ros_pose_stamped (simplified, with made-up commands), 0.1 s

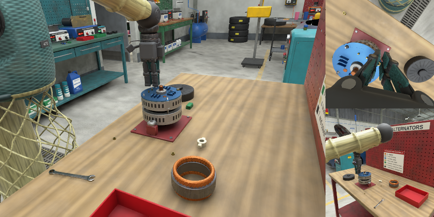R 679 -142 157, 0 0 -100, 15 99 0, 9. Camera 802 -954 424, -10 90 -42, 100 9 -4
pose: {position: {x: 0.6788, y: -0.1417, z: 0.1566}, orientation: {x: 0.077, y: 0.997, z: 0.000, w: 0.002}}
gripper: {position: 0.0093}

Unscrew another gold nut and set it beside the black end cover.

pose: {position: {x: 0.6789, y: -0.1408, z: 0.1633}, orientation: {x: 0.086, y: 0.996, z: 0.000, w: 0.002}}
gripper: {position: 0.0064}
